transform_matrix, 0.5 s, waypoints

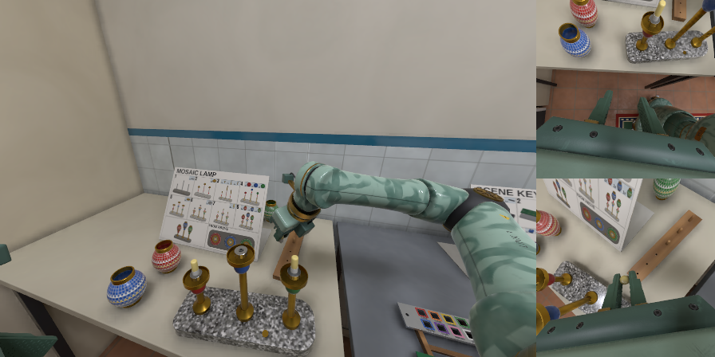R 503 -319 176, 50 -1 -86, 0 -100 1, 14. L 483 97 180, 23 -45 -86, -89 -46 0, 45. Base. Head -36 20. Camera 201 -55 482, 76 -55 -34, -59 -81 0
right matrix: 0.863 -0.003 0.504 0.503 0.002 -1.000 -0.010 -0.319 0.504 0.009 -0.863 0.176; gripper: 0.014
left matrix: 0.399 -0.888 0.229 0.483 -0.766 -0.460 -0.450 0.097 0.504 0.004 -0.863 0.180; gripper: 0.045
base: 0.000 0.000 0.000
head: -0.628 0.350

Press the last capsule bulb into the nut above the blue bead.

right matrix: 0.767 0.470 0.437 0.461 0.409 -0.883 0.231 -0.233 0.495 0.001 -0.869 0.255; gripper: 0.000
left matrix: 0.399 -0.888 0.229 0.484 -0.766 -0.460 -0.450 0.097 0.504 0.004 -0.863 0.180
head: -0.626 0.351
